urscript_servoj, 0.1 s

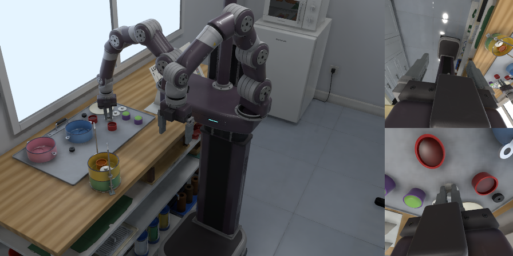R joints 93 49 52 59 0 21 -135, 41 -588 28, 0 0 -100, 67 -74 0, 15. L joints -20 14 8 103 0 55 20, 409 57 387, 0 0 -100, 0 -100 0, 94. Torso joints 878. Base. Camera 1352 652 1174, -72 -41 -56, -51 86 4
servoj([1.6198, 0.8503, 0.9003, 1.0263, -0.0008, 0.3676, -2.3598]) # right
rq_move(216) # right
servoj([-0.3562, 0.2485, 0.1406, 1.7967, 0.0005, 0.9568, 0.3559]) # left
rq_move(0) # left
set_torso([0.878])
set_base([0.000, 0.000, 0.0000])

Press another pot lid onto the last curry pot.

servoj([1.6198, 0.7574, 0.9092, 1.0875, -0.0007, 0.3898, -2.3599]) # right
rq_move(255) # right
servoj([-0.3550, 0.2480, 0.1409, 1.7975, 0.0009, 0.9561, 0.3544]) # left
